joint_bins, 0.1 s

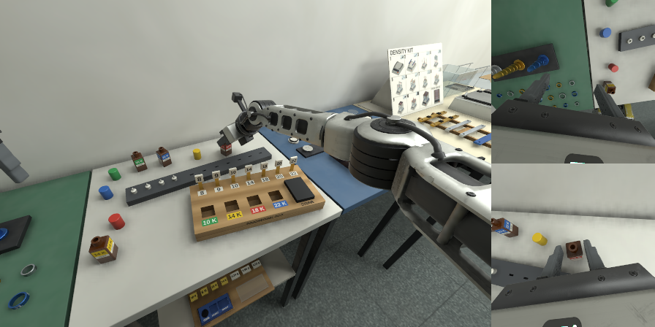R joints 84 1 -99 36 -75 34 -16, 698 40 881, 52 50 -69, 70 -72 1, 40. L joints 133 75 -122 95 -79 99 17, 402 438 1002, 0 0 -100, 0 -100 0, 85. Torso joints 356. Base. Camera 126 -3 1240, 78 -3 -63, -4 -100 0

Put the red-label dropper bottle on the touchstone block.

126 127 129 125 129 127 125 93 128 128 128 128 128 128 128 197 128 128 128 128
